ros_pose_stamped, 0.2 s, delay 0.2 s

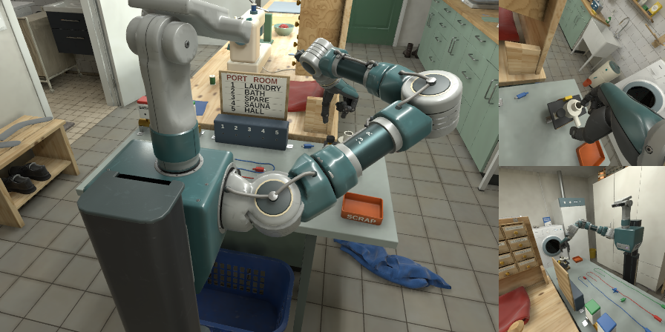R 571 -269 1089, 0 1 -100, 65 -76 -1, 33, tips 15 14 125, 15 79 126, 6 43 74, -10 41 66, -22 39 60. Base. Camera -380 -223 1558, 80 18 -58, 22 -97 0
pose: {position: {x: 0.5708, y: -0.2692, z: 1.0888}, orientation: {x: -0.939, y: -0.344, z: -0.001, w: 0.005}}
gripper: {position: 0.0325}
thumb: {thumb_x: 0.0152, thumb_y: 0.0140, thumb_z: 0.1247}
index: {index_x: 0.0152, index_y: 0.0795, index_z: 0.1255}
middle: {middle_x: 0.0059, middle_y: 0.0435, middle_z: 0.0745}
ring: {ring_x: -0.0098, ring_y: 0.0406, ring_z: 0.0661}
little: {little_x: -0.0217, little_y: 0.0394, little_z: 0.0596}
base: {forward: 0.0000, left: 0.0000, turn_left: 0.000}

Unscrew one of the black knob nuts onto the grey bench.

pose: {position: {x: 0.5748, y: -0.2748, z: 1.0796}, orientation: {x: -0.942, y: -0.335, z: -0.002, w: 0.003}}
gripper: {position: 0.0331}
thumb: {thumb_x: 0.0153, thumb_y: 0.0133, thumb_z: 0.1246}
index: {index_x: 0.0151, index_y: 0.0796, index_z: 0.1255}
middle: {middle_x: 0.0059, middle_y: 0.0442, middle_z: 0.0746}
ring: {ring_x: -0.0098, ring_y: 0.0409, ring_z: 0.0663}
little: {little_x: -0.0213, little_y: 0.0396, little_z: 0.0597}
